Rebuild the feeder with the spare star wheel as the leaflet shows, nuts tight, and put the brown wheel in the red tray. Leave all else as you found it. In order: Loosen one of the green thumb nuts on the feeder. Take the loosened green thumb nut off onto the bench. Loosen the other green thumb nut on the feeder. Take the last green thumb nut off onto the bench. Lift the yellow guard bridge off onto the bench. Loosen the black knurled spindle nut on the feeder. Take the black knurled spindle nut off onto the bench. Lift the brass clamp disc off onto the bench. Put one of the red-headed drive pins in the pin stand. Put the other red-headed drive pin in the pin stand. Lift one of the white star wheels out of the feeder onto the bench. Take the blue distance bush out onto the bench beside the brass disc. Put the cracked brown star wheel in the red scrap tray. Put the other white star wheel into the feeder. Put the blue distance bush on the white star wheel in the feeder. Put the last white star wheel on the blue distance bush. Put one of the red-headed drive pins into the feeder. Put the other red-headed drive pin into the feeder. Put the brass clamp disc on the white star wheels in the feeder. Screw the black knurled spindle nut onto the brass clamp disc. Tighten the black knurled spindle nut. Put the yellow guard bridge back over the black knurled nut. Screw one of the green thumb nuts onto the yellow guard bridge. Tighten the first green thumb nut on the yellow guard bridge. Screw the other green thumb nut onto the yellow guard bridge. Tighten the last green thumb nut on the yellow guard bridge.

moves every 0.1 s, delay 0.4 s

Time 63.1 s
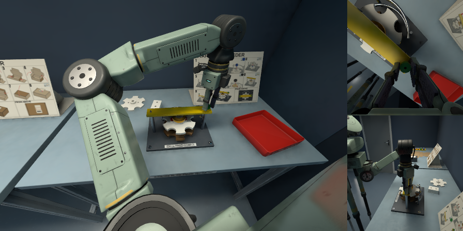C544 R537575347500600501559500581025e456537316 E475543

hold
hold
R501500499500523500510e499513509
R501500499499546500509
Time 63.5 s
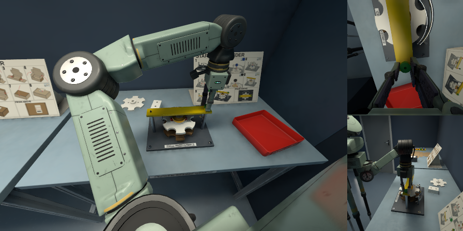C544 R537575347499600500503500600025e456533314 E475543

R501500499499557500500
R500500500500557500500
R500500500500556500500e503525515
R500500500500556500500e502513508
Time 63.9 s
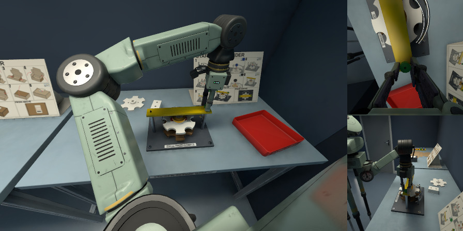C544 R538575346500600500523500597027e456534315 E475543

R500501500500556500500
R500500500500557500500e501501501
R501500500500556500500e501499500
R500500500500555500500e500497498
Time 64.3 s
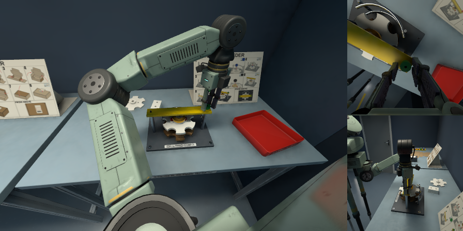C544 R538575346500600500587500549034e456545321 E475543

R500500500500555500500e500498499
R500500500500556500500e500500500
R500500500500557500500e500497499
R500500500500557500500
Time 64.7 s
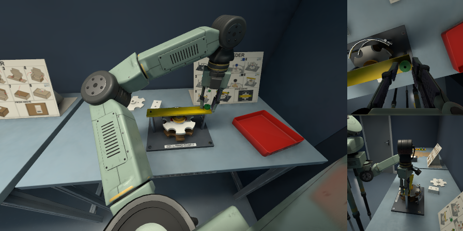C544 R538575346500600500595500469034e457546322 E475543

R499500500500555500500e500501500
R500501500500557500500e500500500
R500500500500557500500e500497499
R501499500500555500500e500497499
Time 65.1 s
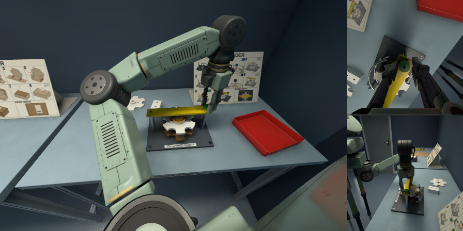C544 R538575346500600500542500409034e457546322 E475543

R500500500500555500500e500500500
R500500500500557500500e500498499
R500500500500555500500e500503501
R500500500500555500500e500500500
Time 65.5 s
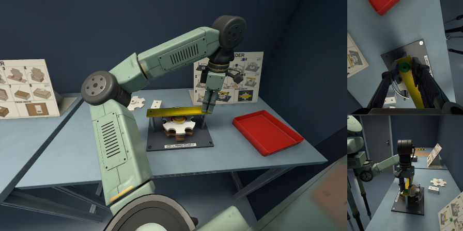C544 R538576346500600500462500407034e457546322 E475543

R500500500500556500500e501501501
R500500500500555500500e501499500
R500500500500556500500e500498499
R500500500500555500500e500500500
